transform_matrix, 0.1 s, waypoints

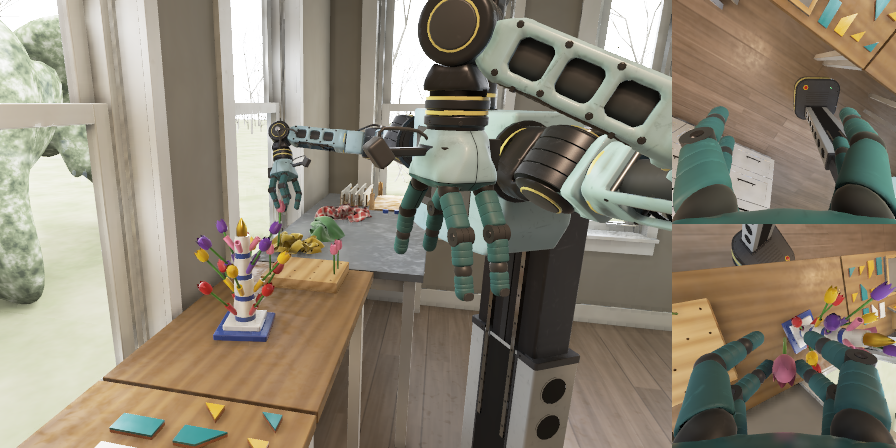R 286 -572 308, 4 48 -88, 66 65 38, 40, tips 19 -28 131, 19 28 131, -19 19 132, -19 -18 132. L 297 331 447, 0 0 -100, 0 -100 0, 112, tips 19 66 131, 19 -66 131, -19 -66 131, -19 66 131. Base. Camera 537 721 604, -29 -92 -26, -96 30 1
right matrix: -0.754 0.655 0.039 0.286 0.591 0.652 0.476 -0.572 0.287 0.382 -0.879 0.308; gripper: 0.040; thumb: 0.019 -0.028 0.131; index: 0.019 0.028 0.131; middle: -0.019 0.019 0.132; ring: -0.019 -0.018 0.132
left matrix: 1.000 0.000 -0.001 0.297 0.000 -1.000 0.002 0.331 -0.001 -0.002 -1.000 0.447; gripper: 0.112; thumb: 0.019 0.066 0.131; index: 0.019 -0.066 0.131; middle: -0.019 -0.066 0.131; ring: -0.019 0.066 0.131
base: 0.000 0.000 0.000

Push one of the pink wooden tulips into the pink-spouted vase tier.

right matrix: -0.780 0.619 0.091 0.335 0.534 0.583 0.613 -0.554 0.326 0.526 -0.785 0.350; gripper: 0.041; thumb: 0.018 -0.028 0.131; index: 0.019 0.029 0.131; middle: -0.019 0.004 0.126; ring: -0.019 -0.004 0.126
left matrix: 1.000 0.000 -0.001 0.297 0.000 -1.000 0.001 0.331 -0.001 -0.001 -1.000 0.447
